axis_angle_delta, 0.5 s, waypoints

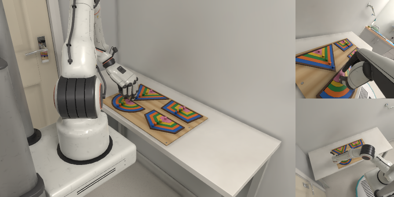R 491 293 44, 11 2 -99, 31 -95 2, 5, tips 21 47 176, 22 86 178, 9 60 99, -14 56 88, -31 55 81. Base. Camera -235 -553 690, 62 60 -51, 71 -70 3

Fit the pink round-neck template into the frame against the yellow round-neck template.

position: -1.4 0.0 9.5; rotation: 0.36 -0.90 0.24 0.2; gripper: 0.5; thumb: 0.0 0.0 0.0; index: 0.0 -0.1 0.0; middle: -0.1 0.1 0.6; ring: 0.0 0.0 0.4; little: 0.0 0.0 0.2
base: 0.0 0.0 0.0
